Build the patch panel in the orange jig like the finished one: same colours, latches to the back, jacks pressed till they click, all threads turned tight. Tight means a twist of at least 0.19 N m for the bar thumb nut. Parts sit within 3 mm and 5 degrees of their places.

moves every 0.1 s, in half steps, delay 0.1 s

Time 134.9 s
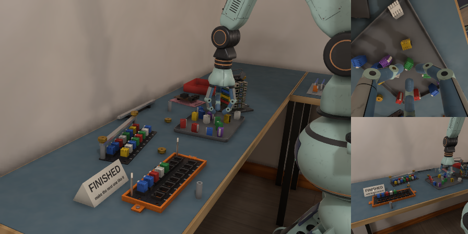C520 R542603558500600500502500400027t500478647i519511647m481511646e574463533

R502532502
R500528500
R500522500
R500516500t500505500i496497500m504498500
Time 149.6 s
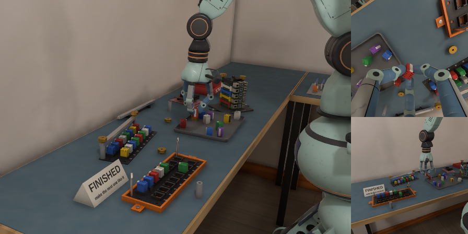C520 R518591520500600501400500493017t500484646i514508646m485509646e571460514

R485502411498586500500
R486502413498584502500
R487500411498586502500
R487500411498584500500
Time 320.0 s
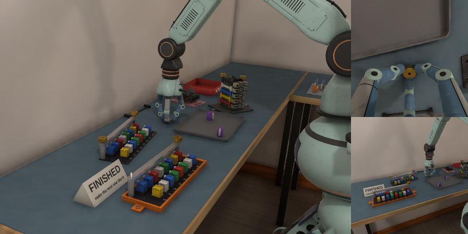C520 R498615562500600500408500460021t500481647i517510647m485509647e550487537

Rt500505497i491495495m510495495
Rt500508496i487493493m514492493
Rt500509496
R500496500
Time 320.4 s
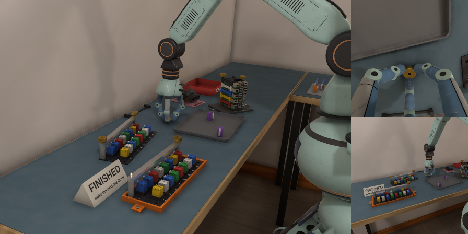C520 R498615562500600500408500460019t500482646i516509646m486508646e550487537

R500474500
R501448496500496500500
R499426480500476500500m512492493
R494416459500454500500
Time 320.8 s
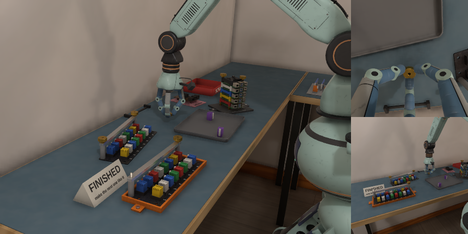C520 R498607562500600500410500457019t500482646i516509646m486508646e552483536

R489430424500436500500
R485454395500424500500
R483476378500420498500
R482494376500422498500
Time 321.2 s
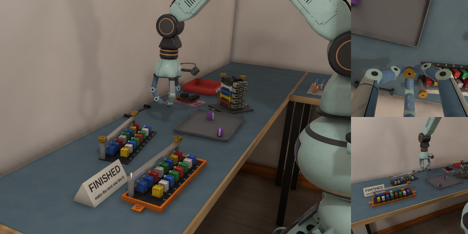C520 R496594544499600501442500419019t500482646i516509646m486508646e557473526

R482500374500422500500
R482500372498420500500
R484500374498422500500
R484500374500422500500
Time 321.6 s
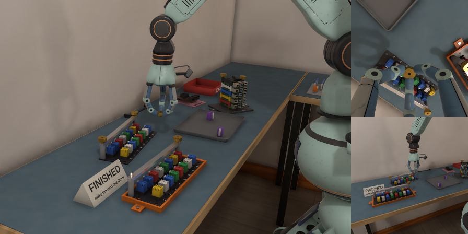C520 R492594516500600500497500400019t500482646i516509646m486508646e555471514

R484500374500422500500
R482500372498420500500
R482500372498420500500
R482500374498422500500
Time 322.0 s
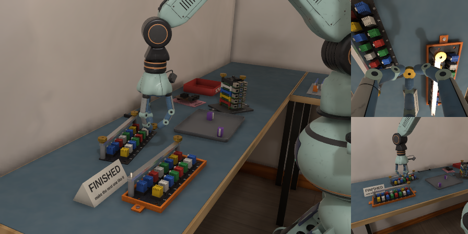C520 R488594489500600501554500416019t500482646i516509646m486508646e553473501

R484502374500422500500
R484500376500422502500
R484500376498422502500
R485500381498424500500i488495495m512493494
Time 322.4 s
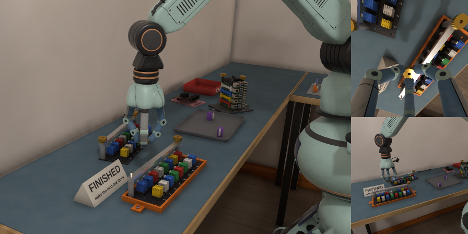C520 R484594461500600501592500461019t500482646i516509646m486508646e549478488

R485500391498432500500
R487502405500442500500
R491510434500458502500
R494516459498472502500
